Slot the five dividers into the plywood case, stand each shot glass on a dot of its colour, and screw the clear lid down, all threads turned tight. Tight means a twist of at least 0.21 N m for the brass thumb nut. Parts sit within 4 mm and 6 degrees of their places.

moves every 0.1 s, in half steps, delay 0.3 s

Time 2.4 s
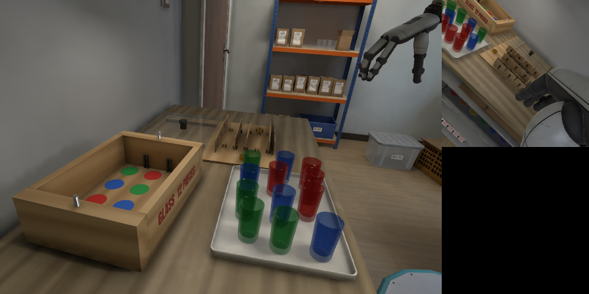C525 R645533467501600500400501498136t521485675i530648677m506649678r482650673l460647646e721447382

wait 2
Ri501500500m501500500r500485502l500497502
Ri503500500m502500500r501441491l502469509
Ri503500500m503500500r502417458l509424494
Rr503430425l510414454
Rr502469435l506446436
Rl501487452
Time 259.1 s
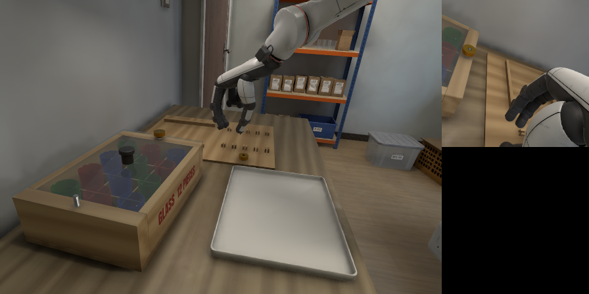C525 R514566423500600500420500560035t521538676i534594678m509595678r486557594l469556584e615456348

R534536510500484500500
R526540507500488500500
R519546503500492500500
R510534503
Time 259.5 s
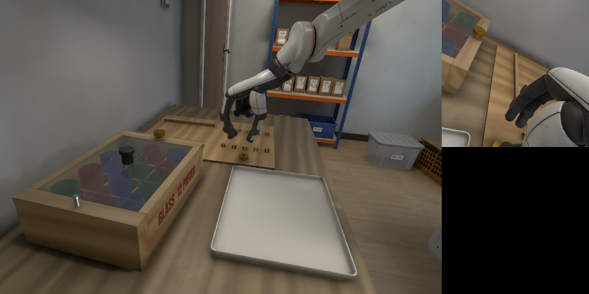C525 R523574426500600500412500548035t521538676i534594678m509595678r486557594l469556584e616456351

R504512500
hold
hold
hold
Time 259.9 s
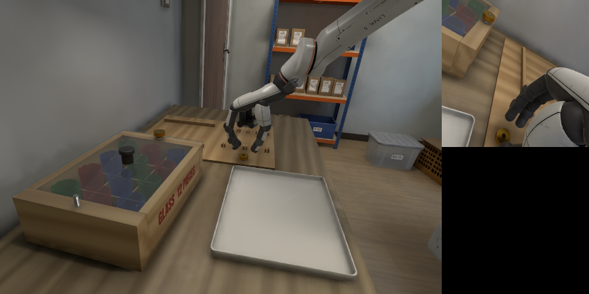C525 R526582427500600500410500544035t521538676i534594678m509595678r486557594l469556584e615458355

hold
R499498498
R498498496
hold
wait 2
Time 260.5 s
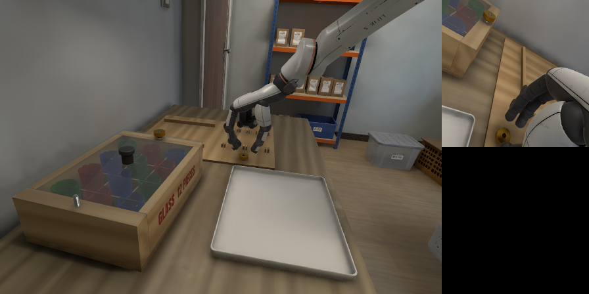C525 R526582427500600500410500544035t521538676i534594678m509595678r486557594l469556584e615458355

R499516503
R498532505
R499536503
R500526500
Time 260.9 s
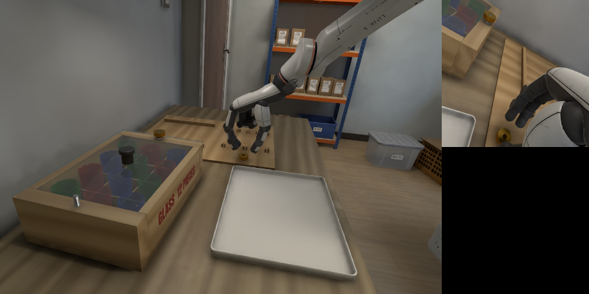C525 R526583427500600500410500544035t521538676i534594678m509595678r486557594l469556584e615458355

hold
R501502497
hold
hold
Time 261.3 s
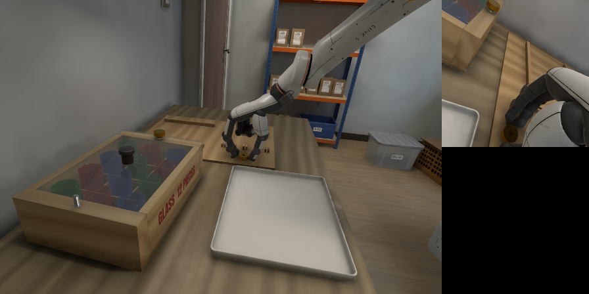C525 R525590428500600500410501544035t521538676i534594678m509595678r486557594l469556584e612461358

Rt500503500i500498500m500497500
Rt500505500i500496500m500495500
Ri500495500m500495500
Rt500505500i500495500m500495500
Rt500504500i500495500m500495500
